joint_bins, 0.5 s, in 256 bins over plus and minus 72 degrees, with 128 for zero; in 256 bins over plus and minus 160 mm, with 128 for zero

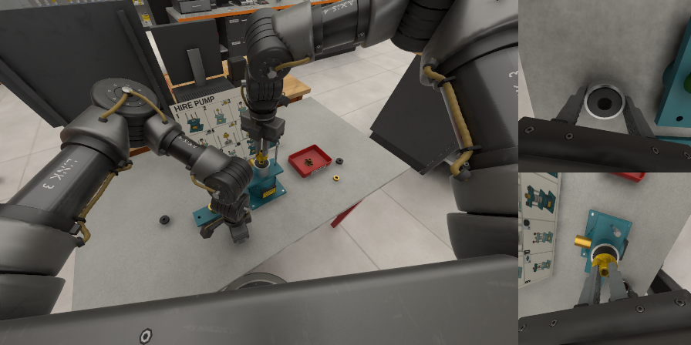R joints 119 7 -113 100 -66 25 40, 501 -59 221, 0 0 -100, -61 -79 0, 14. L joints 93 -3 -118 123 -65 -12 137, 329 39 18, 0 0 -100, 97 26 0, 57. Torso joints 718. Base. Head -6 53. Camera 124 -8 606, 60 -7 -79, -11 -99 0

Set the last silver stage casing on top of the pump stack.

124 128 127 128 129 124 128 16 128 128 128 128 128 128 128 107 128 128 128 128 128 128
